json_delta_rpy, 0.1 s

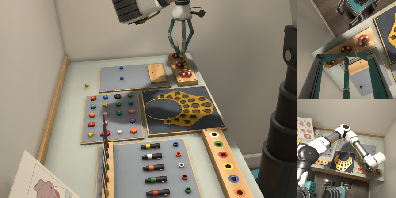R -427 -261 89, 0 0 -100, 35 -94 0, 8, tips 0 -10 198, 9 5 198, -9 6 198. Base. Camera 787 -716 658, -83 21 -53, 27 96 -4

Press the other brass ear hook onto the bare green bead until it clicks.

{"arm": {"position": {"x": -0.1, "y": -0.3, "z": 7.0}, "grip": 0.12, "middle": {"middle_x": -1.1, "middle_y": -0.3, "middle_z": -0.1}}}
